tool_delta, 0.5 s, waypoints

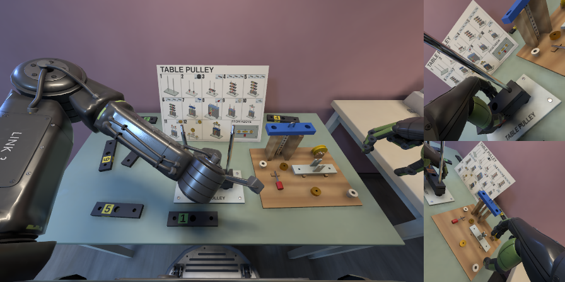R 397 301 209, -1 100 1, -42 -1 91, 53, tips 15 13 124, 23 80 125, 6 81 125, -10 41 66, -22 39 59. L -6 435 246, -10 99 7, -16 6 -99, 34, tips 15 -21 124, 24 -71 125, 7 -68 126, -10 -43 56, -22 -42 51. Base. Head 0 49. Camera 522, 0 75 66, 100 0 0

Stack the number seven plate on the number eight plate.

R500500500500500500501t500500500i500500500m500500500r500499499l500500500 L500502501500500501507t500505500i500495500m500495500r500500500l501500500 B500500500
